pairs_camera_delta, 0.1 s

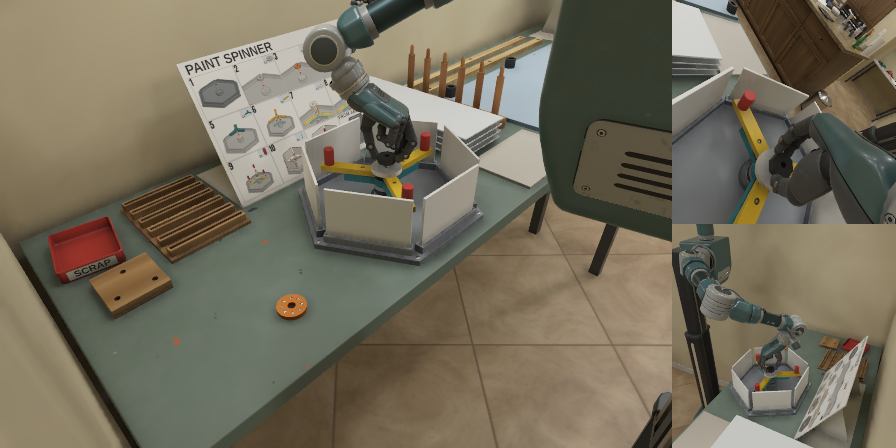R 95 -134 875, 4 80 59, 98 9 -20, 26, tips 13 26 124, 24 65 125, 7 69 125, -10 42 56, -22 41 51. Base. Camera 529, -5 -80 -60

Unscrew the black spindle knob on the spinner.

position x=-2 y=+1 z=-1 rotation rx=+0.0 ry=+0.6 rz=+0.4 grip=-15 thumb thumb_x=+3 thumb_y=+14 thumb_z=-3 index index_x=-2 index_y=-9 index_z=-3 middle middle_x=-1 middle_y=-10 middle_z=-3 ring ring_x=+0 ring_y=+0 ring_z=+0 little little_x=+1 little_y=-1 little_z=+1
